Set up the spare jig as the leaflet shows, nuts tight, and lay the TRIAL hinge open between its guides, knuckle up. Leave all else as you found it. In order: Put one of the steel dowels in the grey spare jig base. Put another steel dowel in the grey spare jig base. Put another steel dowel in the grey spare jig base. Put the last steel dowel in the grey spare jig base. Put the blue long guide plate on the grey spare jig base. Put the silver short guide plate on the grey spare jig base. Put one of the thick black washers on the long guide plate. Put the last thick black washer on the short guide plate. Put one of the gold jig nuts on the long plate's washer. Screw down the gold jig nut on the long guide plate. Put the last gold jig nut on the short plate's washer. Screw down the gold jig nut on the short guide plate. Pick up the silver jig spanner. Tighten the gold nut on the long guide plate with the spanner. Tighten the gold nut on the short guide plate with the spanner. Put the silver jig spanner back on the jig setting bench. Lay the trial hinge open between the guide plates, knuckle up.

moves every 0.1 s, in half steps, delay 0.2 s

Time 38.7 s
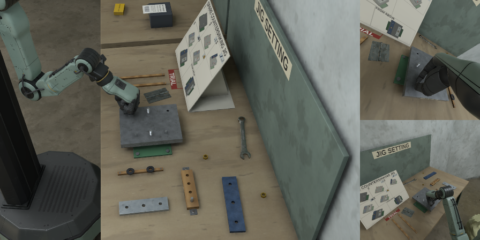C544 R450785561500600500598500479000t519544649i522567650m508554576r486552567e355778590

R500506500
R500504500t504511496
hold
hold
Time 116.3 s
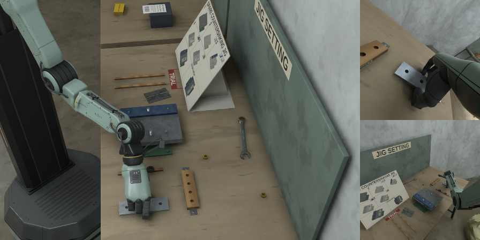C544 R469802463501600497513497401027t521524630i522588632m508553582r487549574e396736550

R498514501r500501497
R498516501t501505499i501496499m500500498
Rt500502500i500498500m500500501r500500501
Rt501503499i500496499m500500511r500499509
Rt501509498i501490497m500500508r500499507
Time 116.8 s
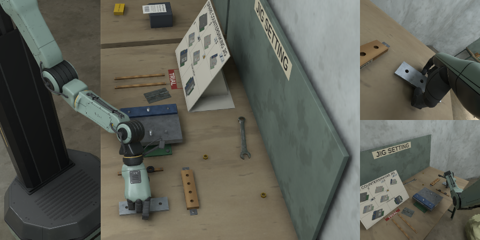C544 R469803463501600497513497401027t521524629i522588631m508553578r487550570e396736550

Rt502515496i502485495m500500502r500500501
Rt502517496i503483494m500500496
hold
Rm500500496r500501497
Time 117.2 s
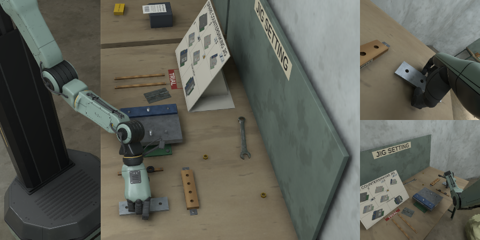C544 R469803463501600497513497401027t521525628i522588630m508553585r487549575e396736550

Rm500500496r500501497
hold
Rm500500497r500501497
hold
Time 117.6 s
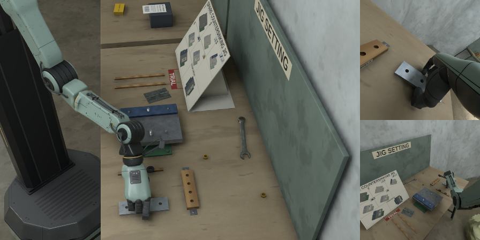C544 R469803463501600498513498401027t521525628i522588630m508552580r487550572e396736550

R500508500m500501498r500501497
R500502500
R500496500
R500490500
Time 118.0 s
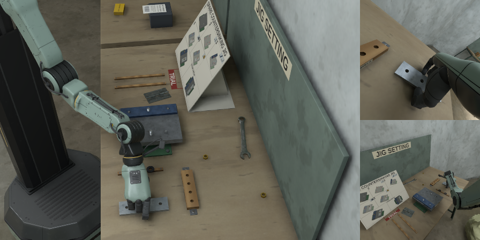C544 R469803463501600498513498401027t521525629i522588630m508553577r487551568e396736550

R500484500
R500480500
R500476500
R500478500
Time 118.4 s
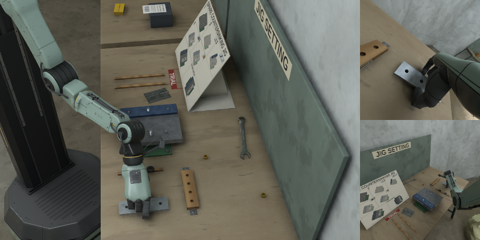C544 R469802463500600498513498401027t521524630i522587630m508553577r487551568e396737550

R500484500
R500488500
hold
hold
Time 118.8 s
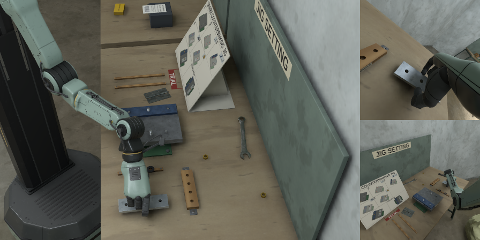C544 R469798463500600497513497401027t521524630i522587630m508553577r487551568e395737551

R500480503
R499466508
R500462528
R500464550
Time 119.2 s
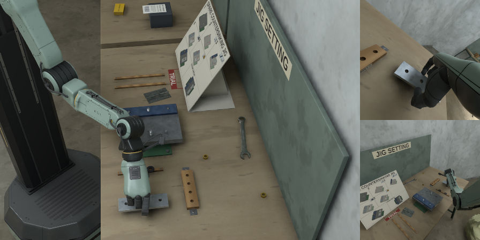C544 R469795464500600497513497401027t521524630i522587630m508553577r487551568e395737551

R503464571
R504464586
R502466592
R501468594
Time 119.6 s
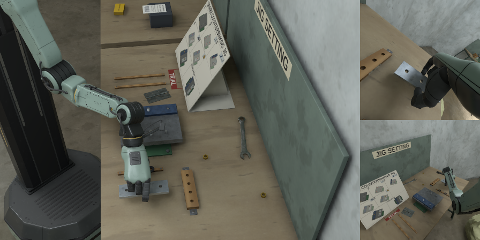C544 R470788476501600497513497401027t521524630i522587630m508553577r487551568e391741559

R502472595
R503476597
R503482597
R503488597
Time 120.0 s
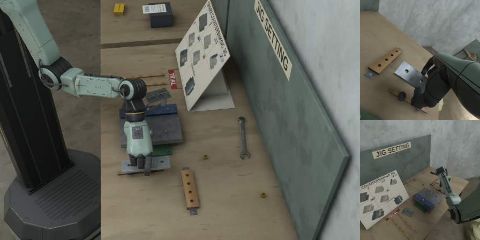C544 R470782494501600496513496401027t521524630i522587630m508553577r487551568e387743566

R503492597
R502496598
R501498594
R502500582t502517494i502484495m500501499
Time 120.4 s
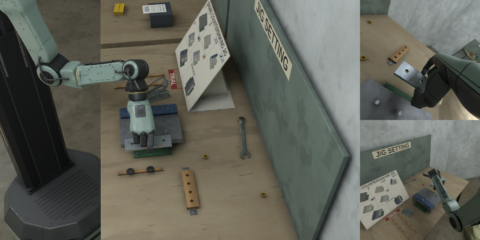C544 R471780518501600496513496401027t522524630i522587630m508553577r487551568e382746575

R502508556
R500518528
R498514510
R498502501503498500500
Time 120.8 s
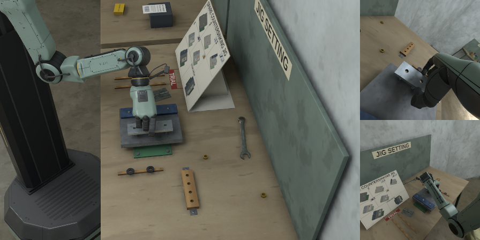C544 R472781534501600496513496401027t522524630i522587631m508554576r487551568e381746579

hold
hold
hold
R500500500501500504500
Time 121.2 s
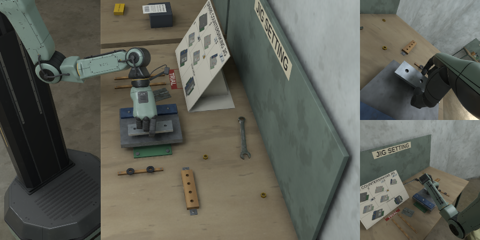C544 R472783534500600498514498401027t522524630i522587631m508554576r487551568e380746579

R503506500502500506500
R503508500501500504500
R500506500
R498504501
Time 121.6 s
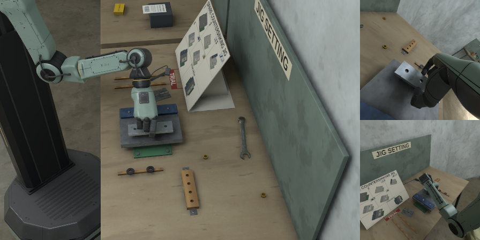C544 R472784534497600499514499401027t522524630i522587631m508554576r487551568e382746578

R498506501
R498506501
R499506498
R500508500
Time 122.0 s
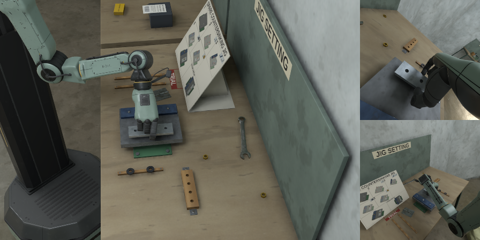C544 R472786534497600499514499401027t522524630i522587631m508554576r487551568e382746578

R498508501t500517494
R498506501
R500504500
hold
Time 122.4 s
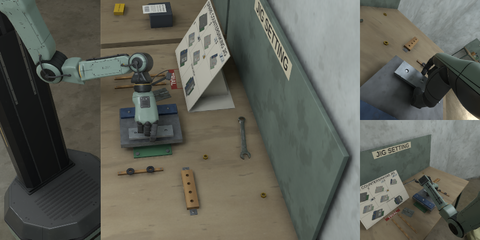C544 R472789534497600499514499401027t522524630i522587631m508554576r487551568e381746579

R498498501
hold
hold
hold
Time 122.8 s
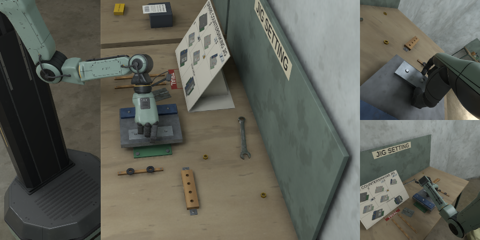C544 R472790534497600499514499401027t521525629i522587631m508554576r487551568e381746579

hold
R500500500t501513495i502488496
Rt500505499i501496499
Rt500499500i500500501
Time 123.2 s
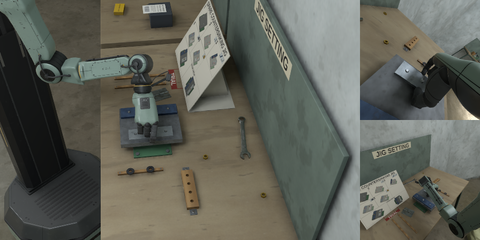C544 R472790534497600499514499401027t521525629i522587631m508554576r487551568e381746579

Ri500501500
Rt500499500
Rt500499500i500501500
Rt499497502i499502501
Rt498496504i499504503
Rt499496504
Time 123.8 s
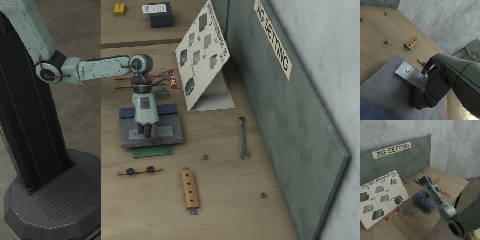C544 R472790534497600498514499401031t521522630i522590631m508554576r487551568e381746579

Rt497498502
Rt497497502i499502502
R497502500
R496486498
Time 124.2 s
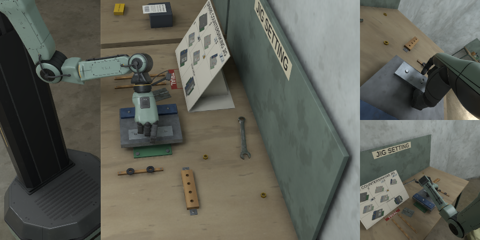C544 R472789534497600499514499401034t519521633i521592634m508554576r487551568e381746578

R495470494500496500500t503501497i500499498m500498514r500497512
R494466484500484500500t504505498i501496499m500498513
R489476475500470500500t503509498i501492499m500499508r500499507
R486486468500458500500t502503497i501497497m500501504r500500503
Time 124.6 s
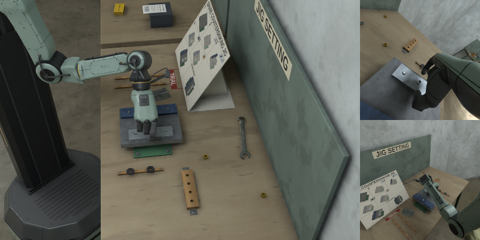C544 R471784533497600498519499402032t520521632i521592633m508552586r487548577e380747578

R484494459502452499500t500501500i500499499m500500501r500500501
R483498455502450499500t500503500i500496499m500500499r500500499
R481500456502450499500t500499499i500500499m500500501r500500501
R482500457502450499500t501501498i500499498
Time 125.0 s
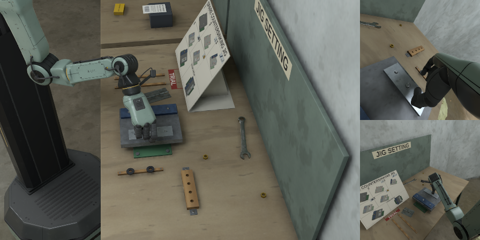C544 R468782525498600499548500412027t521524631i522588632m508552589r487548579e374748578

R482502457500450500500t501500498i500499499
R481500456500450500500t501503499
R481500456502452499500t500503499i500496499m500500499r500500499
R483500455500450497500t500501500i500499500m499500500r499500500
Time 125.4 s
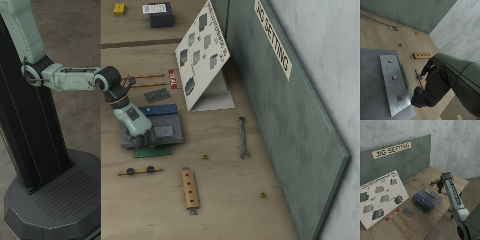C544 R463782514498600499581501441023t522527629i522585631m508552590r487548580e369748575

R483500455500450497500t500501499i500498499r500500499
R481498456500450500500t500501500i500501500r500500501
R481500456501450502500
R484502459503450500500i500501500m501500500
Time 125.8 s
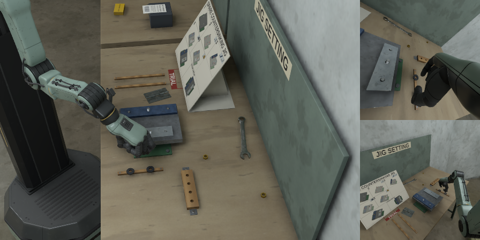C544 R459782505500600499597500477020t522529628i523583630m507552590r486548579e372747568

R485504463502452499500
R488516471500468500500t500499500
R493530480501484502500
R495536491
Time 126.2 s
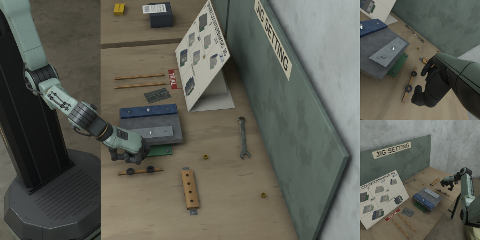C544 R456784496500600500600500510020t522529629i523584630m508552590r486548580e377744557

R497534497498498501500
R500520500
hold
hold
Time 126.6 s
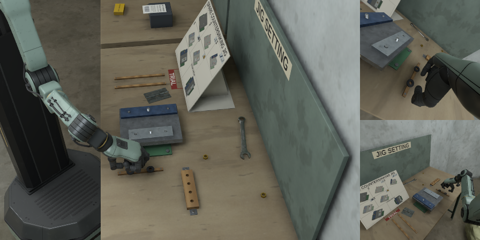C544 R456791495499600500599501513021t522528629i523584630m508552590r486548580e377744556

hold
R499516508
R499530514
R499536514
R499536508500500497500
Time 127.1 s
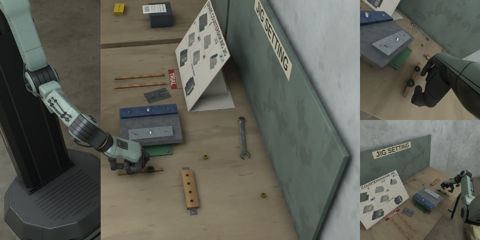C544 R456793496499600500599501513021t522528629i523584630m508552590r486548580e377744557

R500530506
R500520503
R500510500
R500504500
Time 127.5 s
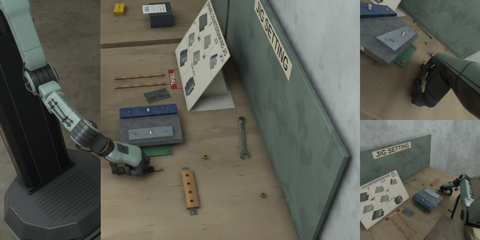C544 R456800498500600500599500513021t522528629i523584630m508552590r486548580e376745559

hold
Rt500502500i500499501
Rt500505500i500496501
hold
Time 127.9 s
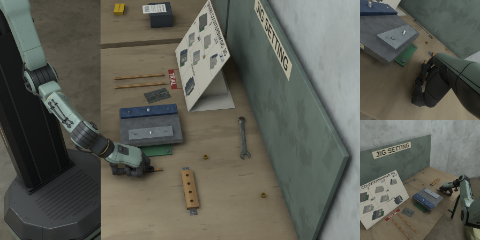C544 R456801498501600500599499513021t522528629i523584630m508552590r486548580e376745559

Ri500496501
Rt500502500i500496500
Ri501496500
Rt500502500i501496500
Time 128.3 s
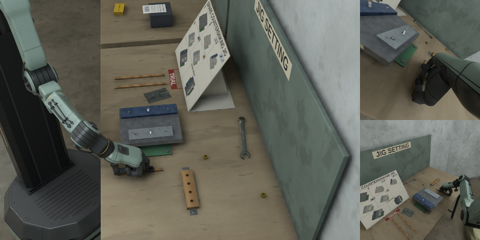C544 R456801498501600500599499513013t522533629i523579630m508552590r486548580e376745559

Rt500503500i500496501
Rt500499500i500501501
Rt500500499i500499499m500500499r500500499
Rt500502499i500498499m500499496r500500496
hold
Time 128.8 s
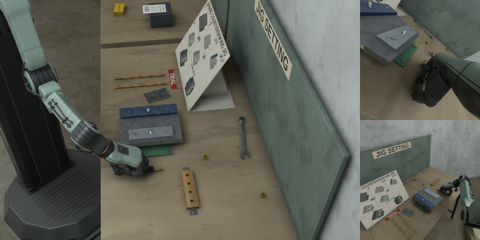C544 R456801498501600500599499513011t522534629i524577630m508552589r486548580e376745559

Ri500497500m500500496r500500496
Rt500503499m500500496r500500497
Ri501496499m500500496r500500497
R499500498m500500496r500500497
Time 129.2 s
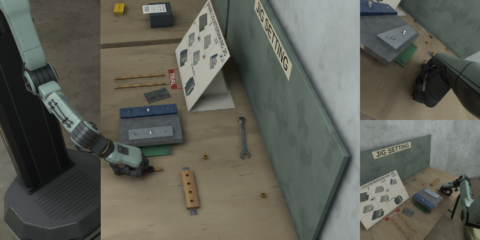C544 R456801498501600500599499513010t522535628i524576630m508552585r486548576e376745559

R500486500m500500496r500501497
R501468504
R502458514m500501498r500501498
R505456530
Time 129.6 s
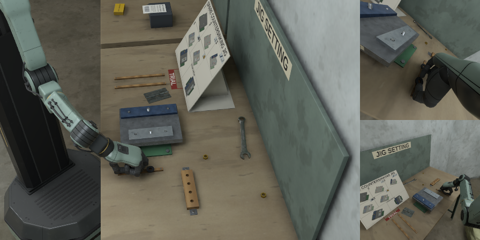C544 R456797498501600500599499513010t522535629i524576630m508552579r486549571e376745559

R512454555m500501499r500501498
R518454577
R517456588501500502500
R518456592
